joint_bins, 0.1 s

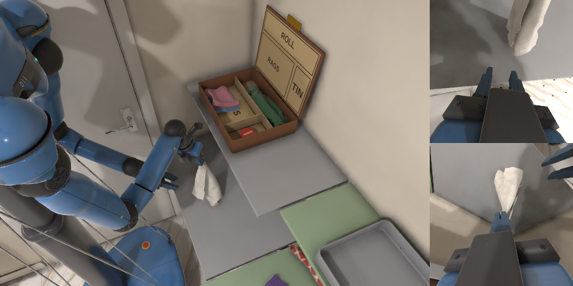R joints -39 8 104 -11 -98 170, 456 34 265, 31 0 -95, -69 69 -22, 2. L joints -34 -28 95 -30 -30 43, 341 105 80, 66 -15 -74, -22 -98 0, 39. Torso joints 839. Base. Camera 303 -669 1196, 20 63 -75, 93 -36 -5

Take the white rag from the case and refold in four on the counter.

128 128 128 128 128 128 0 126 132 122 115 126 145 105 128 128 128 128
